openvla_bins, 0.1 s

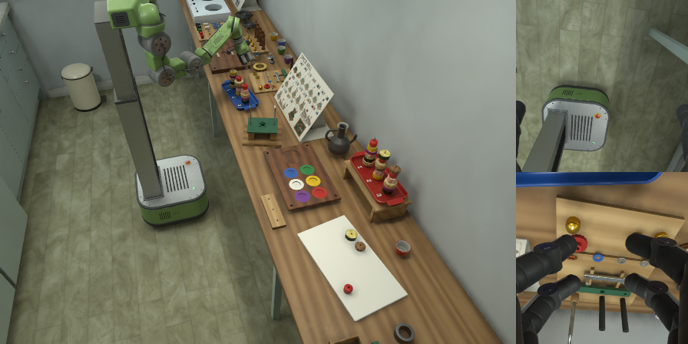R -61 -619 2196, 28 58 76, -42 -64 64, 36, tips 18 -26 147, 18 26 147, -18 27 147, -18 -27 147. L -716 -1012 2602, 0 70 71, 93 -26 26, 126, tips 18 74 147, 18 -74 147, -18 -74 147, -18 74 147. Base. Camera 2141, 0 -70 -71

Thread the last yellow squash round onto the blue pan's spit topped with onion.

146 136 137 128 125 125 54 128 128 128 128 128 128 128 128 128 128 128 128 128 128 128 128 128 128 255 128 128 128 128 128 128 128 128 128 128 128 128 128 128 128
